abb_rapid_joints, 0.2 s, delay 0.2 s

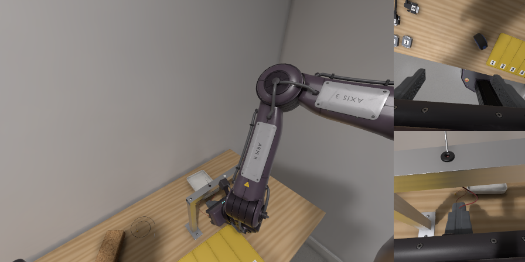R joints 95 2 -145 105 -57 -54 -151, 498 -115 84, 76 -13 -64, -17 -98 0, 0. L joints -23 129 27 116 -71 31 138, 424 321 344, 0 0 -100, 0 -100 0, 110. Torso joints 811. Base. Camera 245 194 671, 59 -60 -55, -73 -68 -4
T_ROB_R: MoveAbsJ [94.9,1.8,-145.0,104.7,-57.3,-54.3,-150.8], vmax, fine, tool0;
T_ROB_R: g_MoveTo 0.0;
T_ROB_L: MoveAbsJ [-22.8,129.0,27.1,115.9,-71.5,30.8,138.1], vmax, fine, tool0;
T_ROB_L: g_MoveTo 110.0;
Set_torso [811.4];
Set_base [0.0,0.0,0.0];

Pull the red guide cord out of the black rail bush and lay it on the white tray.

Set_base [-0.1,0.1,0.0];
